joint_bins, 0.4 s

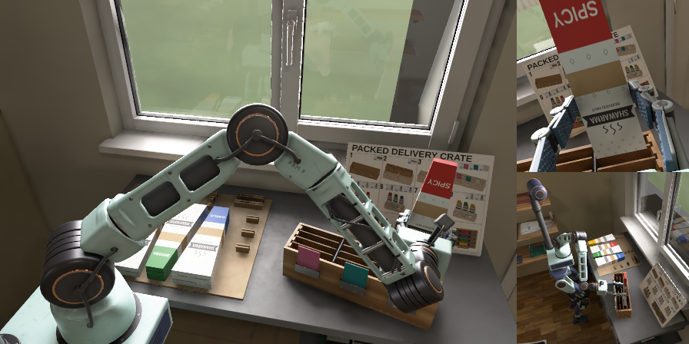R joints 58 53 -33 91 115 81 48, 376 -610 276, 93 -25 -26, -27 -96 -1, 75. Torso joints 382. Base. Camera -342 -384 846, 82 18 -55, 21 -98 -1

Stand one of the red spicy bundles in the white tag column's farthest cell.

128 133 132 121 133 125 127 132 128 128 128 128
